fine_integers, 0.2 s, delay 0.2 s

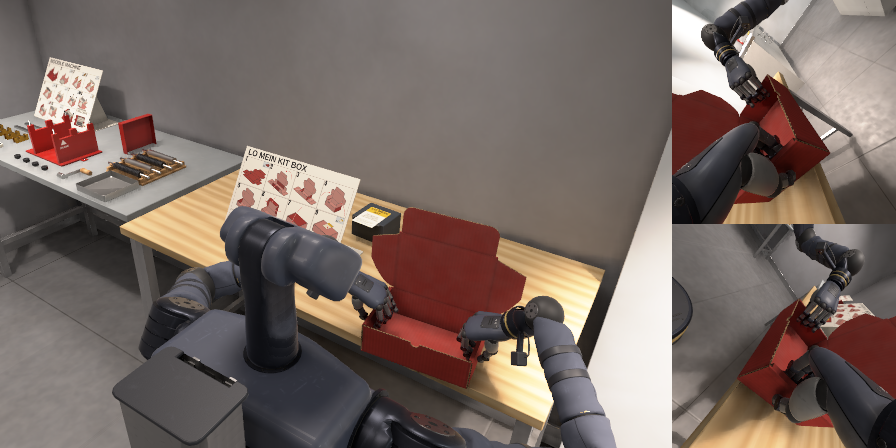R 552 -162 854, 24 8 -97, -9 99 6, 9, tips 15 34 124, 21 57 126, 4 58 126, -12 59 121, -28 90 109. L 529 87 850, 25 -4 -97, -9 99 -6, 9, tips 15 -34 125, 21 -58 126, 4 -59 125, -12 -58 122, -28 -90 109. Base. Camera -378 -363 1696, 74 46 -50, 54 -84 2
55206,-16239,85373,-1260,28926,981,929,1535,3359,12422,2108,5739,12633,371,5837,12563,-1219,5886,12144,-2769,9045,10879,52853,8653,85007,-1461,28842,-706,947,1522,-3403,12460,2087,-5810,12554,376,-5890,12526,-1243,-5774,12234,-2797,-9040,10884,0,0,0

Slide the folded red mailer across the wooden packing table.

55598,-16686,85337,-1244,28932,966,0,1634,4621,12071,2013,4894,12309,371,5450,12362,-1251,5616,12095,-2779,8943,10881,53356,8384,84988,-1481,28844,-686,0,1619,-4276,12187,2089,-5251,12363,375,-5608,12428,-1234,-5773,12152,-2772,-9061,10893,0,0,-1
